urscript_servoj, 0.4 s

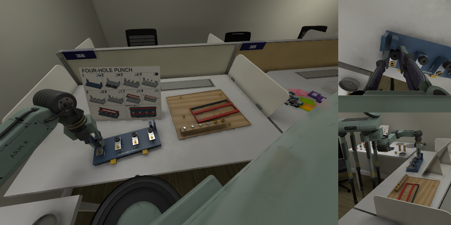R joints -78 94 77 125 -100 -98 133, 598 106 77, 0 0 -100, -1 -100 0, 22. Torso joints 566. Base. Head -32 48. Camera 223 -42 544, 57 -36 -74, -53 -85 0
servoj([-1.3679, 1.6335, 1.3483, 2.1786, -1.7469, -1.7146, 2.3233])
rq_move(208)
set_torso([0.566])
set_base([0.000, 0.000, 0.0000])
set_head([-0.5599, 0.8379])

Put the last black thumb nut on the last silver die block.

servoj([-1.3662, 1.6248, 1.3439, 2.1784, -1.7427, -1.7227, 2.5653])
rq_move(140)
set_torso([0.565])
